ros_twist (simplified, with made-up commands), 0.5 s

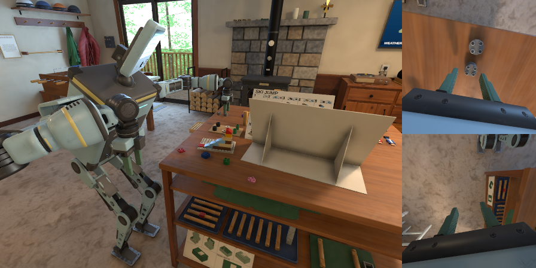R 400 -285 150, 0 1 -100, -18 98 1, 50. L 417 693 44, 0 0 -100, 6 100 0, 50. Base. Camera 839 -710 540, -37 82 -43, 91 41 0

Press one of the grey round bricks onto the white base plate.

right_twist: {linear: {x: 0.000, y: 0.000, z: 0.000}, angular: {x: 0.00, y: 0.00, z: 0.00}}
right_gripper: {position: 0.050}
left_twist: {linear: {x: -0.005, y: 0.005, z: -0.042}, angular: {x: -0.02, y: 0.00, z: 0.02}}
left_gripper: {position: 0.050}
cmd_vel: {linear: {x: 0.000, y: 0.000}, angular: {z: 0.000}}
